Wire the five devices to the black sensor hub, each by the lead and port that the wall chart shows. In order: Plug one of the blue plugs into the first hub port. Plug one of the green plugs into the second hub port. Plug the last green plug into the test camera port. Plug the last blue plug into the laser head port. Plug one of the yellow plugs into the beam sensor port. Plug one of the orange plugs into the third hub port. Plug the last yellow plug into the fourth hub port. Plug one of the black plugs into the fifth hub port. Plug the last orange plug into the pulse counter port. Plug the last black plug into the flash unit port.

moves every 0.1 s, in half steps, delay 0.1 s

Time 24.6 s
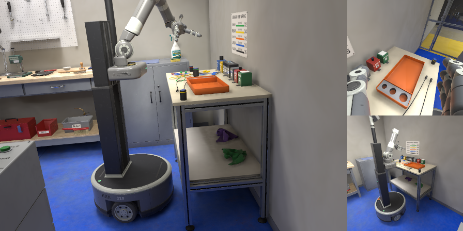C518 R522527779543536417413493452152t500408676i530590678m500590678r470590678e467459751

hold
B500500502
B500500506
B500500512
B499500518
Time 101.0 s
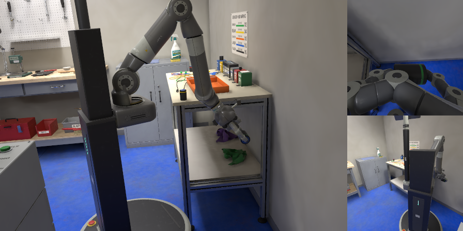C518 R571642580561579493493496400060t500466669i530451556m500549679r470450554e504492584

R503496494500512508500e489496535
R503494494500512508500e489498538
R503494494501512507500e487498539
R504494496502514509500
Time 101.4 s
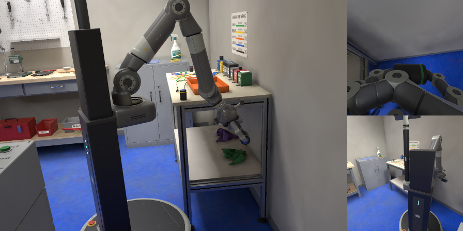C518 R572642578555582488484496401060t500466669i530451556m500549679r470450554e502491591

R503492497501514510500e486500543
R503490497501514510500e485502549
R501490499501516510500e485504549
R503486500502518511500e485504549
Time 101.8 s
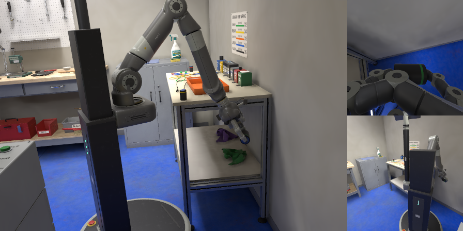C518 R572640577548586484474496403060t500466669i530451556m500549679r470450554e499491600

R503484503504520513500e484506547
R503482503504520513500e486506540
R503480503504522516500e489506532
R501476507506524516500e492502521
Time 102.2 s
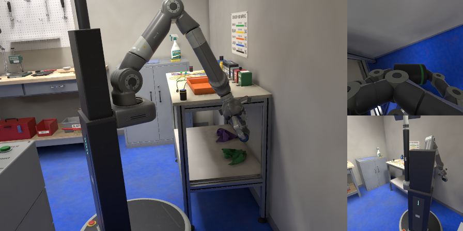C518 R573637578537591480461496408060t500466669i530451556m500549679r470450554e496492608

R501474510506524516500e494500508
R501470513506524516500e496498498
R501466516509524516500e498496491
R501464518511526515500e499494487
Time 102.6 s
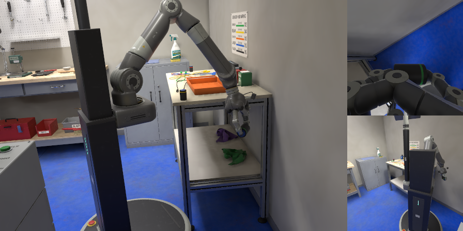C518 R573632580522595480445495417060t500466669i530451556m500549679r470450554e495491610

R499462520512526516500e501494486
R498458524514526515500e501494486
R496454528514528515500
R494450532514528515500
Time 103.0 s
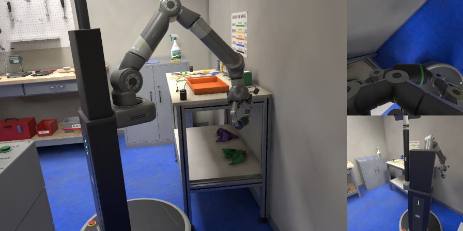C518 R572623585508599486430495429060t500466669i530451556m500549679r470450554e494490608

R493448537516528515500
R493444539518528513500
R491438544519528512500e487490495
R488434549521528511500e483488502
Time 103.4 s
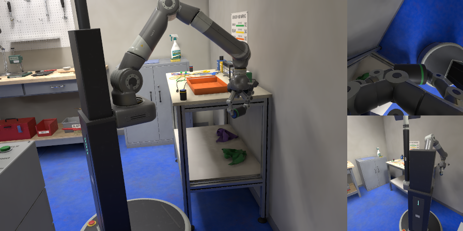C518 R570612593495600497416495446060t500466669i530451556m500549679r470450554e492487606

R487428553521528511500e477486502
R482420554521530511500e470482500
R481416559521528508500e463478499
R479418557520524506500e460478498
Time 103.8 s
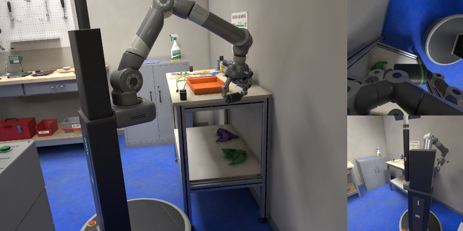C518 R567596605489598514406495465060t500466669i530451556m500549679r470450554e486484606

R480428549517520506500e466482499
R484440539514516503500e470484497
R486450532511514503500e473486498
R485458528508510503500e478490496
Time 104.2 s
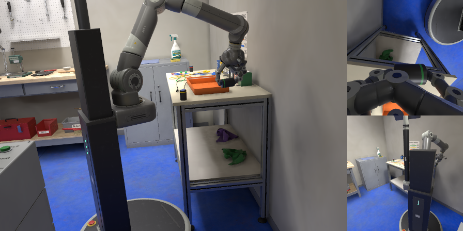C518 R563580616490595528402495480060t500466669i530451556m500549679r470450554e478479606

R489464524507508502500e480492496
R492468518507506502500e483492497
R492474515507504502500e486494497
R494480511504504502500
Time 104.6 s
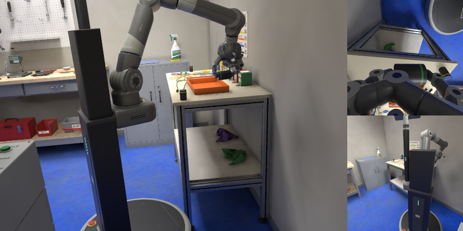C518 R560571622491594534401495487060t500466669i530451556m500549679r470450554e472477605

R494486508
R497490506503502500500
R499494501
hold
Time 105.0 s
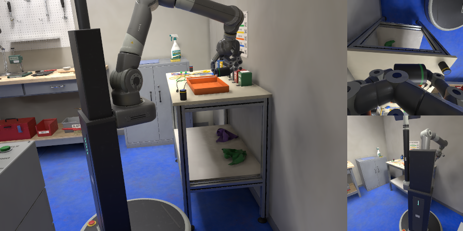C518 R559568624491593537401495489060t500466669i530451556m500549679r470450554e470476604

R500498500
hold
hold
R498502524
R494508552
